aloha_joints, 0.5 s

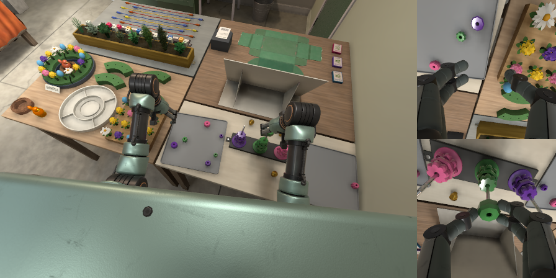R joints 2 -4 113 -3 -97 -97, 481 -213 184, 29 3 -96, -10 100 0, 26, tips 0 -20 145, 12 24 147, -12 22 147. L joints 12 1 99 1 -104 -90, 502 240 171, 12 0 -99, 0 100 0, 54, tips 0 36 146, 12 -35 147, -12 -35 147. Torso joints 875. Base. Camera 115 7 815, 43 5 -90, 10 -99 0
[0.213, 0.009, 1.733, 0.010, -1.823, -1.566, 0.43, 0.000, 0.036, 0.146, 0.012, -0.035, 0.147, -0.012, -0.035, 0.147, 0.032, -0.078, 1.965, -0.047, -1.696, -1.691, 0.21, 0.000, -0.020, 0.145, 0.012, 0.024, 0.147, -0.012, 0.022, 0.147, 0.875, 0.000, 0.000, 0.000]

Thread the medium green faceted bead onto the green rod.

[0.213, 0.009, 1.733, 0.010, -1.823, -1.566, 0.43, 0.000, 0.036, 0.146, 0.012, -0.035, 0.147, -0.012, -0.036, 0.147, 0.005, -0.072, 1.893, -0.041, -1.598, -1.686, 0.09, 0.000, -0.010, 0.142, 0.012, 0.013, 0.144, -0.012, 0.014, 0.144, 0.875, 0.000, 0.000, 0.000]
